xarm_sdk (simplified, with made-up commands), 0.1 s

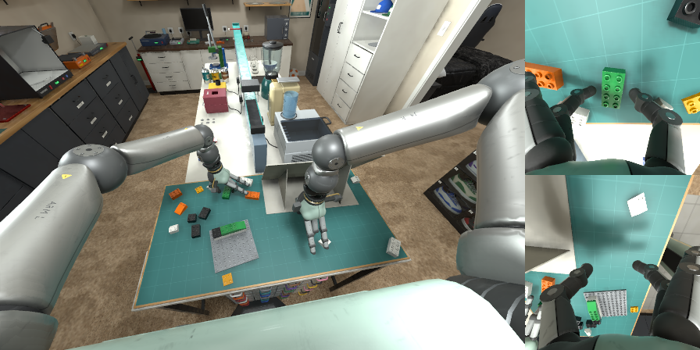R 381 -197 135, 0 0 -100, -99 -15 0, 59, tips 0 -39 145, 23 101 131, 0 38 146, -23 102 129. L 624 83 36, -3 -12 -99, 22 97 -12, 49, tips 0 34 145, 23 -102 129, 0 -32 146, -23 -102 129. Base. Camera 134 -13 696, 64 -10 -76, -15 -99 0
right.set_servo_cartesian([381.4, -196.9, 135.0, 179.9, -0.3, -81.5])
right.set_gripper_position(399)
right.move_thumb(0.0, -39.2, 144.8)
right.move_index(23.0, 100.7, 130.9)
right.move_middle(0.0, 37.7, 146.3)
right.move_ring(-23.0, 102.3, 129.3)
left.set_servo_cartesian([624.3, 82.7, 36.1, -172.9, 0.0, 166.9])
left.set_gripper_position(328)
left.move_thumb(0.0, 34.2, 144.7)
left.move_index(23.0, -102.2, 129.4)
left.move_middle(0.0, -32.1, 146.4)
left.move_ring(-23.0, -102.2, 129.4)
base.move(0.0, 0.0, 0.0)

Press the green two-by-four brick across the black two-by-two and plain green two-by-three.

right.set_servo_cartesian([381.2, -196.6, 135.1, 179.9, -0.2, -81.5])
right.set_gripper_position(402)
right.move_thumb(0.0, -40.3, 144.7)
right.move_index(23.0, 103.6, 128.0)
right.move_middle(0.0, 37.6, 146.2)
right.move_ring(-23.0, 102.3, 129.4)
left.set_servo_cartesian([623.8, 82.3, 32.2, -172.9, 0.1, 166.9])
left.set_gripper_position(269)
left.move_thumb(0.0, 29.2, 144.7)
left.move_index(23.0, -102.3, 129.4)
left.move_middle(0.0, -27.1, 146.4)
left.move_ring(-23.0, -102.3, 129.3)
base.move(-0.1, 0.1, 0.0)
